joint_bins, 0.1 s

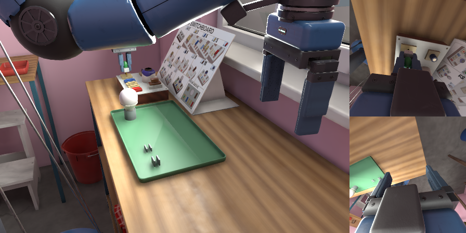R joints 9 26 89 0 -114 -9, 570 -295 279, 0 0 -100, 0 -100 0, 94. L joints 53 12 75 0 -87 49, 334 553 86, 0 -1 -100, 98 21 0, 21. Torso joints 831. Base. Camera 356 -625 457, 14 87 -46, 99 -17 -2

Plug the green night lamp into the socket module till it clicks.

128 128 128 128 128 128 255 128 128 127 128 129 128 1 128 128 128 128
